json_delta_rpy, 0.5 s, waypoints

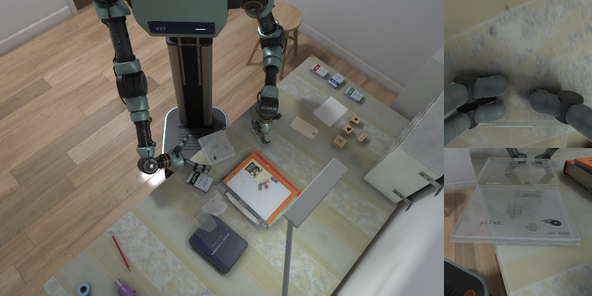R 391 57 26, -41 86 -31, 89 45 7, 126, tips 0 -91 135, 12 90 136, -12 90 136. L 293 329 0, 0 1 -100, 92 38 0, 18, tips 0 18 129, 12 -17 130, -12 -17 130. Camera 1002 113 1242, -46 3 -89, 0 100 3

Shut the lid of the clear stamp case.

{"right": {"position": {"x": -10.4, "y": 13.2, "z": -5.3}, "rotation": {"roll": 1.2, "pitch": 0.8, "yaw": -1.5}, "thumb": {"thumb_x": 0.0, "thumb_y": 4.0, "thumb_z": 3.0}, "index": {"index_x": 0.0, "index_y": -5.0, "index_z": 4.0}, "middle": {"middle_x": 0.0, "middle_y": -5.0, "middle_z": 4.0}}, "left": {"position": {"x": -0.1, "y": 0.4, "z": -0.2}, "thumb": {"thumb_x": 0.0, "thumb_y": 0.6, "thumb_z": 0.9}, "index": {"index_x": 0.0, "index_y": -0.1, "index_z": -0.1}, "middle": {"middle_x": 0.0, "middle_y": 0.6, "middle_z": -0.1}}}
